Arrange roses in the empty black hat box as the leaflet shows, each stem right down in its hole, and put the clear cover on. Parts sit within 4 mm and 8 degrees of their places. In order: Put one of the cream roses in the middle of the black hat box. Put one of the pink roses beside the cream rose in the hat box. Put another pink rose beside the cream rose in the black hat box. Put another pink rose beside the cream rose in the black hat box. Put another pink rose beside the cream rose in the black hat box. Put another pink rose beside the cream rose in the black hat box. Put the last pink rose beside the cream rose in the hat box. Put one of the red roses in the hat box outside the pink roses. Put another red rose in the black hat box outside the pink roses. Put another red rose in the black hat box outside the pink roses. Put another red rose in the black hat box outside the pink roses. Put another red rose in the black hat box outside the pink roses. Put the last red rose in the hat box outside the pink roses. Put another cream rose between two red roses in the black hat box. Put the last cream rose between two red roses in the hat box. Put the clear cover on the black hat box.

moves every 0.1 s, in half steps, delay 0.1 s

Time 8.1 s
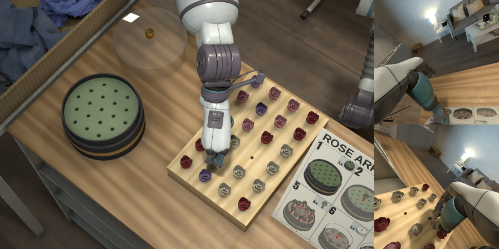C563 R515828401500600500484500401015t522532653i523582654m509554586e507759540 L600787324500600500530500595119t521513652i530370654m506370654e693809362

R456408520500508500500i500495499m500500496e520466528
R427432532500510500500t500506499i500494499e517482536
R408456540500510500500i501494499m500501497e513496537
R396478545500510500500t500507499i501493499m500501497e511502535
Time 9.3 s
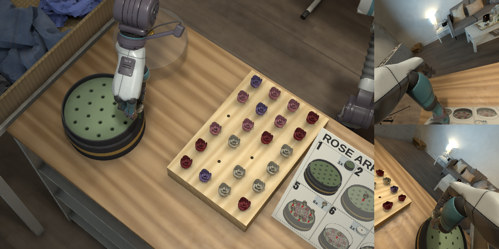C563 R460812425500600500465500406015t521533653i523581655m509555579e512759554 L600787324500600500530500595119t521513652i530370654m506370654e693809362

R396502547500510502500
R408500540500508500500
R423502534502508500500e493510489
R452508520
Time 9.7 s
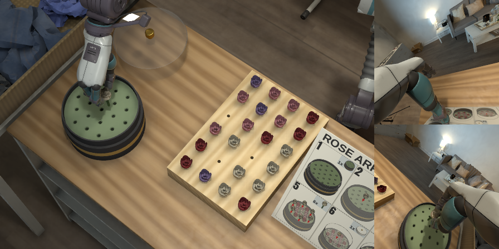C563 R441812433501600500459500409015t521533653i523581655m509555579e510762553 L600787324500600500530500595119t521513652i530370654m506370654e693809362

R481514508
R498512500
R502504500
hold
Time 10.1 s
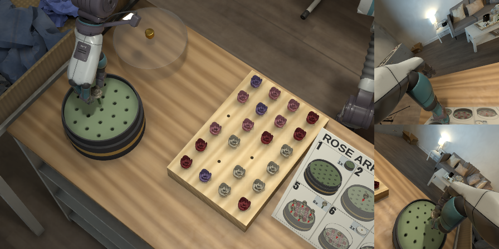C563 R439814434500600500458500409015t521533653i523581655m509555579e510763553 L600787324500600500530500595119t521513652i530370654m506370654e693809362

hold
hold
R500512500
R500524502
R500536502
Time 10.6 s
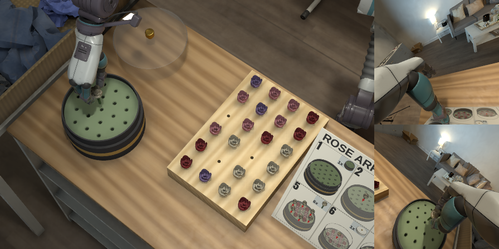C563 R439815435500600500458500409015t521533653i523581655m509555579e510763553 L600787324500600500530500595119t521513652i530370654m506370654e693809362

R498540502
R500552500
R500560500
R500556500
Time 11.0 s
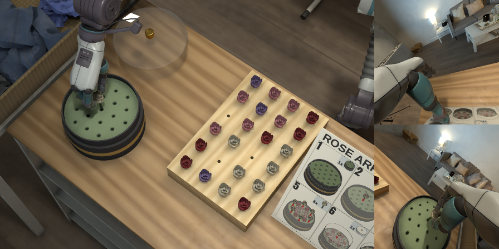C563 R439824435500600500458500409015t521533653i523581655m509555579e510765553 L600787324500600500530500595119t521513652i530370654m506370654e693809362

R500544500
R502526502
hold
hold
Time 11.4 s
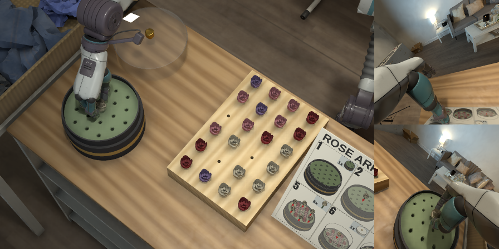C563 R439832435500600500458500409015t521533653i523582655m509555579e509765553 L600787324500600500530500595119t521513652i530370654m506370654e693809362

R500498500
hold
Rt501504499i501495499
R500498500t499500500i500500501
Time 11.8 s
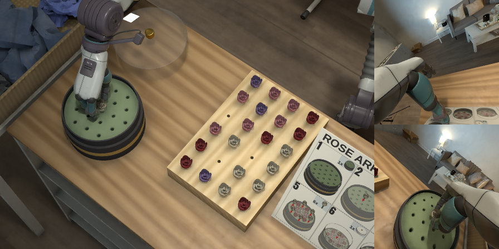C563 R439832435500600500458500409015t521533653i523582655m509555579e509765553 L600787324500600500530500595119t521513652i530370654m506370654e693809362

Rt500499500i500501500
R500498500
Rt500499500i500501499
Rt500499500
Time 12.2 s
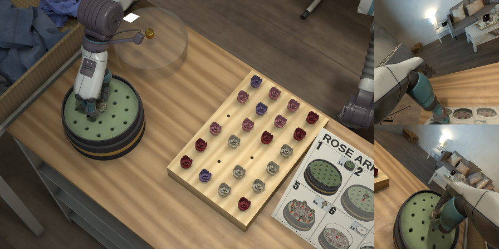C563 R439832435500600500458500409017t521531653i523584655m509555579e509765553 L600787324500600500530500595119t521513652i530370654m506370654e693809362

Rt500495500i499505500m500500501
Rt501493500i499508500m500499506
R500490500m500500507
R500468500m500500507
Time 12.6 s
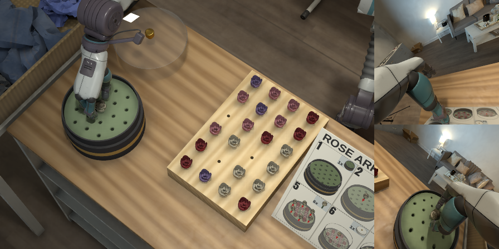C563 R439831435500600500458500409027t521525653i522591655m509555584e509765553 L600787324500600500530500595119t521513652i530370654m506370654e693809362

R516450497t500499500m500500507
R549448492500496500500m500499506
R584460485500490500500
R604480481500488500500m500500502
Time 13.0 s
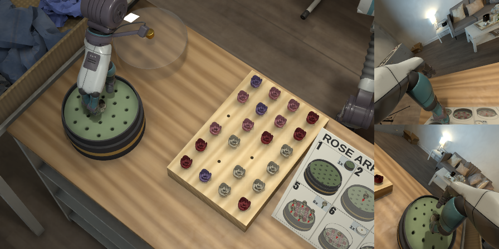C563 R447822434500600500461500408028t521524653i522592655m509554592e512761556 L600787324500600500530500595119t521513652i530370654m506370654e693809362

R612496479500488500500
R614506480500486500500
R614506478500486498500
R614508478500486498500e515474511
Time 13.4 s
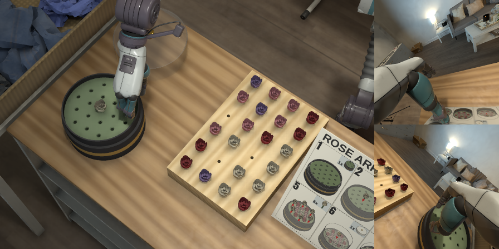C563 R470822430499600501469500405028t521524653i522592655m509554593e516754560 L600787324500600500530500595119t521513652i530370654m506370654e693809362

R614514478498486498500e513476507
R614518480498486498500
R612526479500486498500
R610528479500486498500
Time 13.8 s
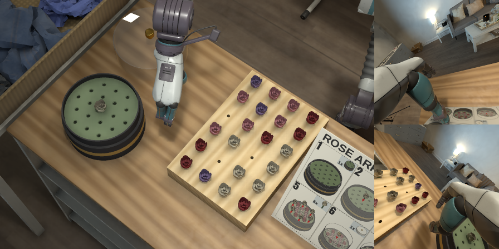C563 R492825426499600500478500402028t521524653i522592655m509554593e519750561 L600787324500600500530500595119t521513652i530370654m506370654e693809362

R606532481500486498500
R596530482498488498500
R573528486500492498500
R539520491500496498500
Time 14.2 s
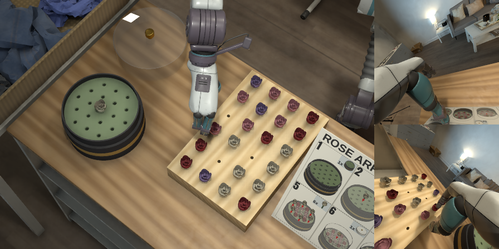C563 R511832422499600500486500401028t521524653i522592655m509554593e518749559 L600787324500600500530500595119t521513652i530370654m506370654e693809362

R512512497
R500508500
hold
R498502500
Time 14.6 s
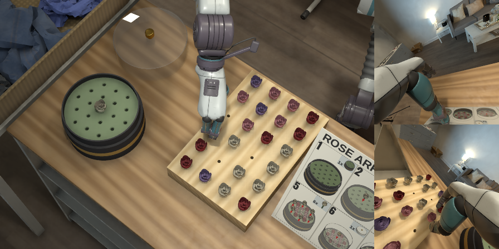C563 R513834422500600500486500401028t521524653i522592655m509554593e517749558 L600787324500600500530500595119t521513652i530370654m506370654e693809362

hold
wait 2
R500518500t500503500i500497500
R500536500t500505500i500496500
R500542500i501496500
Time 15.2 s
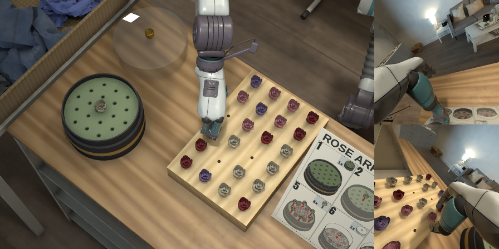C563 R513837422500600501486501401025t522527653i522590655m509554593e516750557 L600787324500600500530500595119t521513652i530370654m506370654e693809362

R500530500t500503500i501496500
R500516500t500503500i501496500
Rt500503500i500496500
R500502500t500503500i500496500
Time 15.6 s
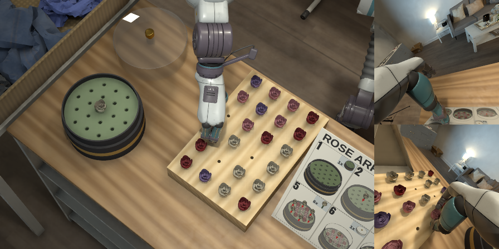C563 R513841422500600500486500401018t522531653i523585655m509554593e516751556 L600787324500600500530500595119t521513652i530370654m506370654e693809362

Rt500503500i500496500
Rt499503500i500496500
R500500500t500501500i500498500
Rt500505499i500495499m500500498
R500488500t501509498i501491498m500499496
R500466500t501509498
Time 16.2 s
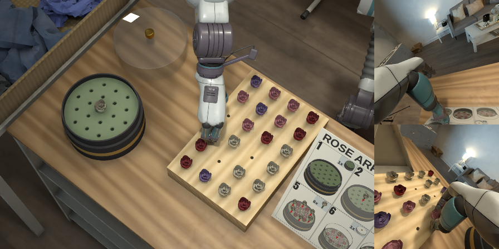C563 R513841422500600500486500401015t522532653i523582655m509554591e516751556 L600787324500600500530500595119t521513652i530370654m506370654e693809362

R500434500t501511498i502489498m500500496
R500408500m500500496
R486396503500498500500m500500496
R461400505500496500500m500500496
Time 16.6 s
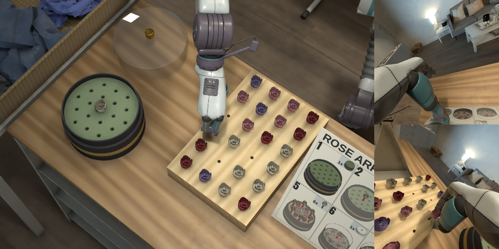C563 R512827422500600500486500401014t522533653i523582655m509554586e519748560 L600787324500600500530500595119t521513652i530370654m506370654e693809362

R431420506500496500500
R407448510500496498500m500500496
R391472511500496500500
R387486512500496500500
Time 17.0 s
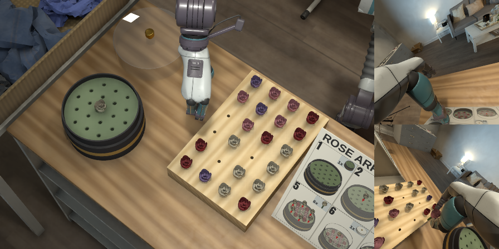C563 R498813423500600500489500401014t522533653i523582655m509554581e517753561 L600787324500600500530500595119t521513652i530370654m506370654e693809362

R387494512502496500500m500501498
R385500512502496500500
R385502512502496502500
R385502512500496502500
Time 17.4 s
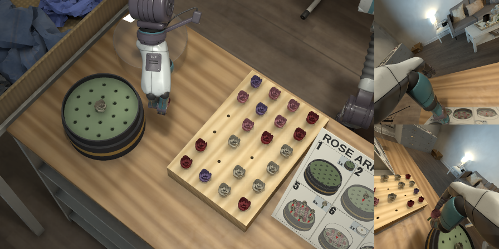C563 R475811426501600500492500400014t522533653i523582655m509555579e512763557 L600787324500600500530500595119t521513652i530370654m506370654e693809362

R385502512500496502500
R385502512502496502500e470552455
R387502510502496502500
R393502509502496502500
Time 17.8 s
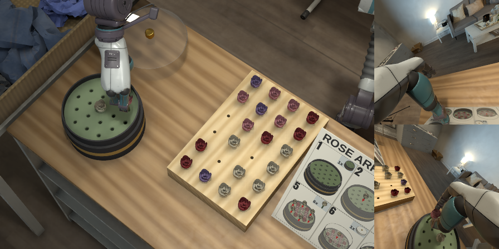C563 R452811428500600500496500400014t522533653i523582655m509555579e506774549 L600787324500600500530500595119t521513652i530370654m506370654e693809362

R405502508502496502500
R425502508
R443504505
R460506503502500502500e486600425
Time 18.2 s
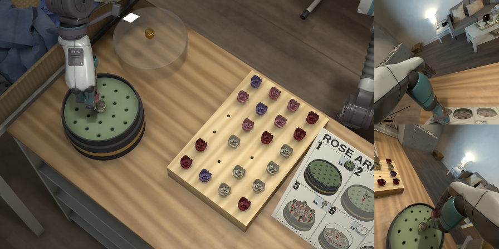C563 R435811430501600499498499400014t522533653i523582655m509555579e500796534 L600787324500600500530500595119t521513652i530370654m506370654e693809362

R480510500e490562447
R494514499e498530480
Re500508498
hold
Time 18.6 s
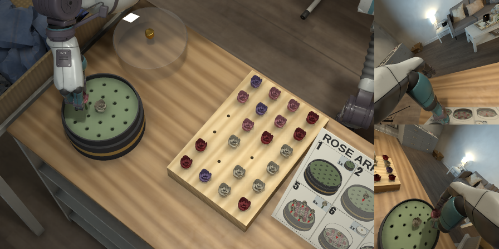C563 R430813430500600500499500400014t522533653i523582655m509555579e499804528 L600787324500600500530500595119t521513652i530370654m506370654e693809362

hold
R500502500502500500500
hold
hold
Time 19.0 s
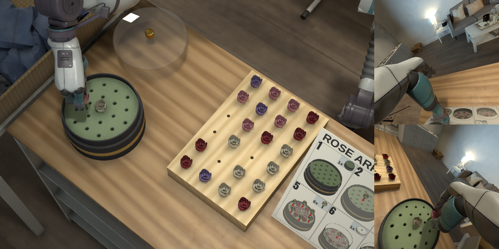C563 R431813430500600500499500400014t522533653i523582655m509555579e499804528 L600787324500600500530500595119t521513652i530370654m506370654e693809362

R498514500
R496530500
R496540502
R498542502
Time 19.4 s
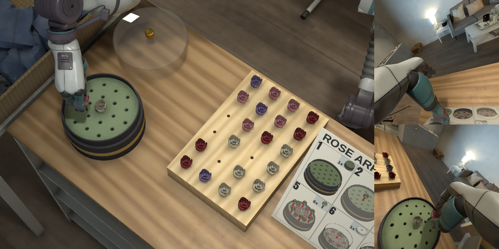C563 R430817430500600501499501400014t522533653i523582655m509555579e499805529 L600787324500600500530500595119t521513652i530370654m506370654e693809362

R500550500e505532508
R500558500e506552499
R498560500
R498546502500500500500t502510498i501489497m500501500
